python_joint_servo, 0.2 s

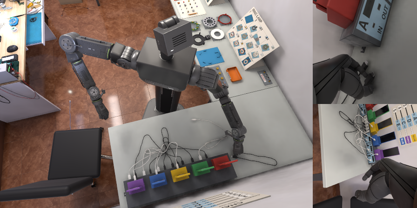R joints 2 101 -54 128 143 7 -113, 336 -341 966, 39 -18 -90, 42 91 0, 15, tips 13 20 105, 13 59 105, 6 37 62, -8 34 55, -18 33 50. L joints -27 23 38 81 48 -34 -50, 257 597 792, -3 34 -94, -100 -9 0, 11, tips 13 -23 104, 13 -55 104, 5 -37 61, -8 -34 54, -18 -33 50. Torso joints 857. Base. Camera 585 119 2103, -36 -12 -93, -30 95 -1
right.servo_j([0.030, 1.768, -0.950, 2.235, 2.500, 0.116, -1.977])
right.gripper.move(0.015)
right.move_thumb(0.013, 0.020, 0.105)
right.move_index(0.013, 0.059, 0.105)
right.move_middle(0.006, 0.037, 0.062)
right.move_ring(-0.008, 0.034, 0.055)
right.move_little(-0.018, 0.033, 0.050)
left.servo_j([-0.469, 0.409, 0.669, 1.407, 0.843, -0.598, -0.874])
left.gripper.move(0.011)
left.move_thumb(0.013, -0.023, 0.104)
left.move_index(0.013, -0.055, 0.104)
left.move_middle(0.005, -0.037, 0.061)
left.move_ring(-0.008, -0.034, 0.054)
left.move_little(-0.018, -0.033, 0.050)
torso.move(0.857)
base.move(0.000, 0.000, 0.000)

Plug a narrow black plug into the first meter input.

right.servo_j([0.032, 1.768, -0.951, 2.235, 2.499, 0.116, -1.976])
right.move_middle(0.006, 0.036, 0.061)
right.move_little(-0.018, 0.033, 0.049)
left.servo_j([-0.470, 0.411, 0.670, 1.409, 0.843, -0.601, -0.872])
left.gripper.move(0.000)
left.move_thumb(0.014, -0.033, 0.101)
left.move_index(0.015, -0.047, 0.102)
left.move_middle(0.005, -0.037, 0.058)
left.move_ring(-0.008, -0.034, 0.052)
left.move_little(-0.017, -0.033, 0.048)
